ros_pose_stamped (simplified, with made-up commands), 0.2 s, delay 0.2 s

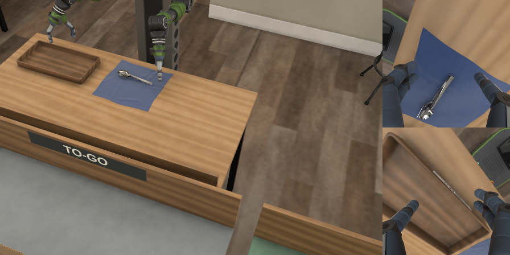R 428 -290 105, 0 -1 -100, -80 60 0, 98, tips 0 -58 146, 12 57 147, -12 57 147. L 427 266 74, 0 0 -100, 89 45 0, 101, tips 0 60 146, 12 -58 147, -12 -58 147. Base. Camera 1842 950 1347, -64 -23 -73, -37 93 4
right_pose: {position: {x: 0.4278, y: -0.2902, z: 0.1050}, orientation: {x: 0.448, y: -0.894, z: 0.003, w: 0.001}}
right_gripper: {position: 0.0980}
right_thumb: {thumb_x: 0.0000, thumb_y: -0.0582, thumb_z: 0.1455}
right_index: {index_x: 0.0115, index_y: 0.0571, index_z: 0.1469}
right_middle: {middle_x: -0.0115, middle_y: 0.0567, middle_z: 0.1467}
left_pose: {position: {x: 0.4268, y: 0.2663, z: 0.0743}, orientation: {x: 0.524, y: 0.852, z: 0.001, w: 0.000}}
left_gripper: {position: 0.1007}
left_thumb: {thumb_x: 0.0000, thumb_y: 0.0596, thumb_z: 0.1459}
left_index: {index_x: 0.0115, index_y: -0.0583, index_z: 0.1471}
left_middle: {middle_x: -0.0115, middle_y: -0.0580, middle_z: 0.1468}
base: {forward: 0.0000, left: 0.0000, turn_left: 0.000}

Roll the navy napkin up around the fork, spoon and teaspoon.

right_pose: {position: {x: 0.4123, y: -0.1855, z: 0.0881}, orientation: {x: 0.537, y: -0.843, z: 0.001, w: 0.001}}
right_gripper: {position: 0.0647}
right_thumb: {thumb_x: 0.0000, thumb_y: -0.0397, thumb_z: 0.1456}
right_index: {index_x: 0.0115, index_y: 0.0400, index_z: 0.1469}
right_middle: {middle_x: -0.0115, middle_y: 0.0381, middle_z: 0.1468}
left_pose: {position: {x: 0.4095, y: 0.2682, z: 0.0665}, orientation: {x: 0.538, y: 0.843, z: 0.001, w: 0.000}}
left_gripper: {position: 0.0679}
left_thumb: {thumb_x: 0.0000, thumb_y: 0.0418, thumb_z: 0.1459}
left_index: {index_x: 0.0115, index_y: -0.0404, index_z: 0.1470}
left_middle: {middle_x: -0.0115, middle_y: -0.0398, middle_z: 0.1468}
base: {forward: 0.0000, left: 0.0001, turn_left: 0.000}
